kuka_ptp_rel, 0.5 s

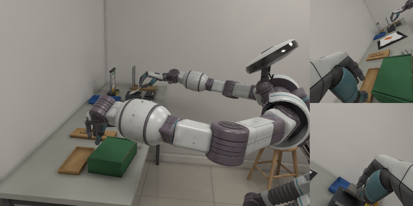R joints 100 58 -51 56 128 -26 -58, 1014 -612 143, 68 18 -71, 69 18 70, 0, tips 22 49 152, 30 65 154, 5 65 154. L joints 153 70 -114 85 -49 48 138, 829 452 203, 20 -19 -96, -71 65 -28, 30, tips 21 -33 153, 30 -83 155, 6 -83 154. Torso joints 282. Base. Camera 229 1531 764, 29 -90 -32, -95 -31 3

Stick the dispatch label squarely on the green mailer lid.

R: PTP_REL {A1 7.82, A2 -2.12, A3 -4.28, A4 -3.95, A5 -3.50, A6 -2.40, A7 4.44}
L: PTP_REL {A1 0.06, A2 -0.02, A3 0.01, A4 0.01, A5 -0.04, A6 0.03, A7 0.07}
